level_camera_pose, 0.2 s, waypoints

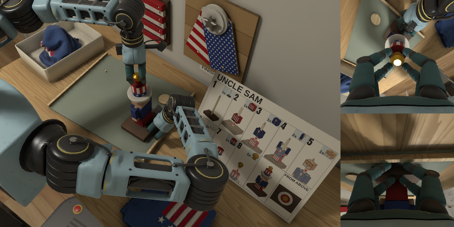R -52 899 619, -36 90 26, -56 1 -83, 23, tips 18 -20 130, 19 19 130, -19 12 128, -19 -12 128. L -104 671 657, 0 100 0, 5 0 -100, 20, tips 19 18 131, 19 -18 131, -19 -18 131, -19 19 131. Base. Camera 935, 0 80 61, 100 1 0
R487725405464590526444501417023t500500500i500500500m500500500r500500500 L474668414500600500505500400020t500500500i500500500m500500500r500500500 B500500500

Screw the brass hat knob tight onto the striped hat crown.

R488726404464590525444500417028t501498500i500501500m500509503r500491503 L474668414500600500569500428020t500501500i500499500
